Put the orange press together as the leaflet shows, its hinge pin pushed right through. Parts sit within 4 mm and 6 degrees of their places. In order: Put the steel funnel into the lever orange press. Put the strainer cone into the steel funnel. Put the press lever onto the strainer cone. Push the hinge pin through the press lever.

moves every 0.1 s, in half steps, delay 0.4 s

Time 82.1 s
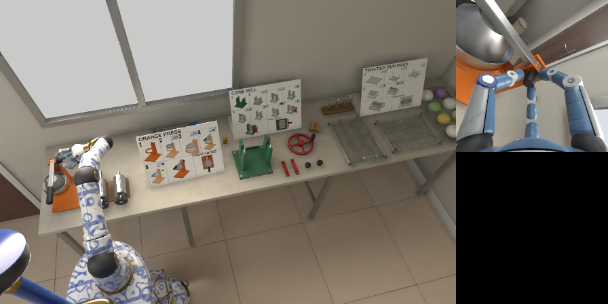C555 R292847481407530480468459585035t500473646i521511646m478512646e359790422

R535498508
R551492512
R561478514
R557464511
R543456509
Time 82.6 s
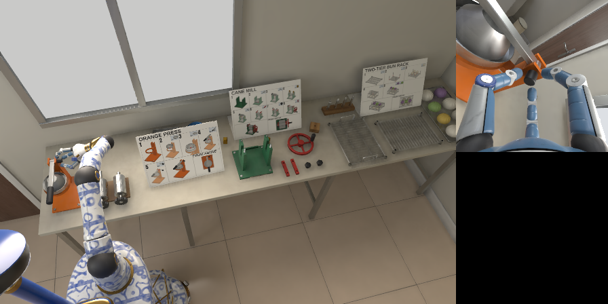C555 R295847482407530480468459585038t500473646i523513646m476514647e361790423

R527460506
R513470504
R508482503
hold
hold
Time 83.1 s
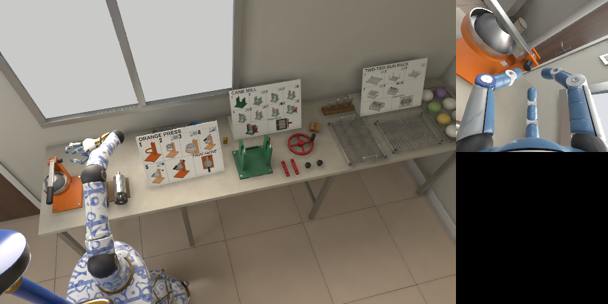C555 R308838485407531480468459585038t500473646i523513646m476514647e367787423

hold
hold
hold
hold
hold
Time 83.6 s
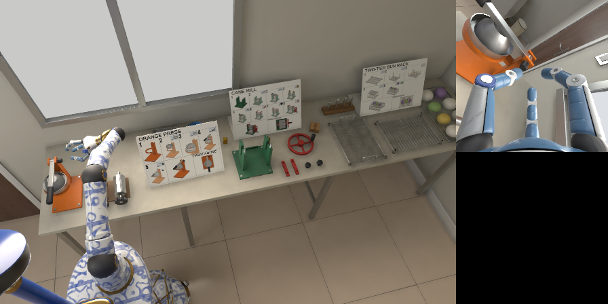C555 R309836486407531480468459585038t500473646i523513646m476514647e368787423

hold
hold
hold
hold
hold
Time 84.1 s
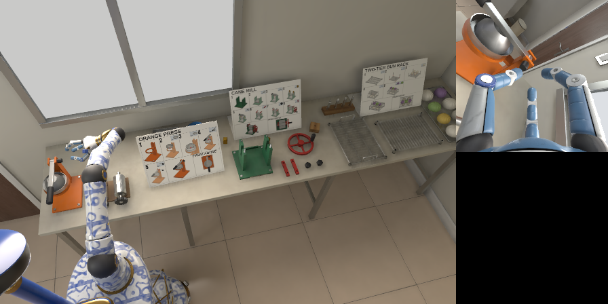C555 R309836486407530480468459585038t500473646i523513646m476514647e368787423

done
